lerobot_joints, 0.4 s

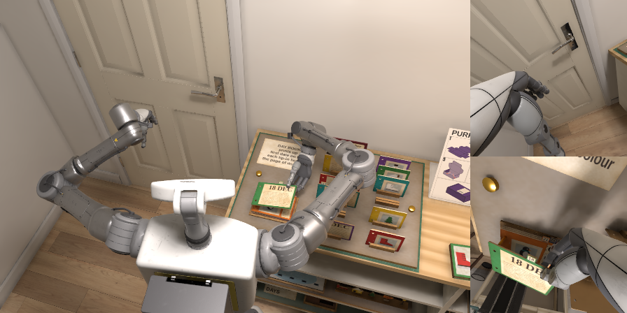R joints 74 51 -85 79 131 -98 68, 516 -218 112, -91 41 -9, 2 -18 -98, 0, tips 17 44 134, 25 58 135, 6 58 135, -11 59 131. L joints 39 69 -19 131 60 -94 55, 585 336 290, 0 0 -100, -100 0 0, 104, tips 9 10 133, 25 -112 135, 7 -113 135, -11 -113 131. Torso joints 717. Base. Camera -467 -243 1523, 61 14 -78, 15 -99 -6
{"right_j1.pos": 73.8, "right_j2.pos": 51.2, "right_j3.pos": -85.3, "right_j4.pos": 79.3, "right_j5.pos": 130.7, "right_j6.pos": -97.9, "right_j7.pos": 68.1, "right_grip.pos": 0, "right_thumb_x.pos": 17.5, "right_thumb_y.pos": 43.9, "right_thumb_z.pos": 133.6, "right_index_x.pos": 24.9, "right_index_y.pos": 57.8, "right_index_z.pos": 135.1, "right_middle_x.pos": 6.1, "right_middle_y.pos": 57.9, "right_middle_z.pos": 134.8, "right_ring_x.pos": -11.3, "right_ring_y.pos": 59.2, "right_ring_z.pos": 131.3, "left_j1.pos": 39.2, "left_j2.pos": 68.6, "left_j3.pos": -18.7, "left_j4.pos": 130.7, "left_j5.pos": 59.9, "left_j6.pos": -93.7, "left_j7.pos": 54.9, "left_grip.pos": 100, "left_thumb_x.pos": 8.8, "left_thumb_y.pos": 9.9, "left_thumb_z.pos": 133.1, "left_index_x.pos": 24.9, "left_index_y.pos": -112.5, "left_index_z.pos": 134.8, "left_middle_x.pos": 6.5, "left_middle_y.pos": -112.5, "left_middle_z.pos": 135.3, "left_ring_x.pos": -11.4, "left_ring_y.pos": -113.2, "left_ring_z.pos": 131.3, "t1.pos": 717.2, "forward.pos": 0.0, "left.pos": 0.0, "turn_left.pos": 0.0}

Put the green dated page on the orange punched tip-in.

{"right_j1.pos": 72.8, "right_j2.pos": 50.4, "right_j3.pos": -85.4, "right_j4.pos": 78.4, "right_j5.pos": 129.9, "right_j6.pos": -97.4, "right_j7.pos": 67.5, "right_grip.pos": 0, "right_thumb_x.pos": 19.4, "right_thumb_y.pos": 63.3, "right_thumb_z.pos": 125.5, "right_index_x.pos": 22.8, "right_index_y.pos": 47.5, "right_index_z.pos": 130.9, "right_middle_x.pos": 5.8, "right_middle_y.pos": 52.0, "right_middle_z.pos": 132.0, "right_ring_x.pos": -11.2, "right_ring_y.pos": 59.0, "right_ring_z.pos": 131.3, "left_j1.pos": 39.2, "left_j2.pos": 68.6, "left_j3.pos": -18.7, "left_j4.pos": 130.7, "left_j5.pos": 59.9, "left_j6.pos": -93.7, "left_j7.pos": 54.9, "left_grip.pos": 100, "left_thumb_x.pos": 8.8, "left_thumb_y.pos": 9.9, "left_thumb_z.pos": 133.1, "left_index_x.pos": 24.9, "left_index_y.pos": -112.5, "left_index_z.pos": 134.8, "left_middle_x.pos": 6.5, "left_middle_y.pos": -112.5, "left_middle_z.pos": 135.3, "left_ring_x.pos": -11.4, "left_ring_y.pos": -113.2, "left_ring_z.pos": 131.3, "t1.pos": 717.2, "forward.pos": 0.0, "left.pos": -0.1, "turn_left.pos": 0.0}
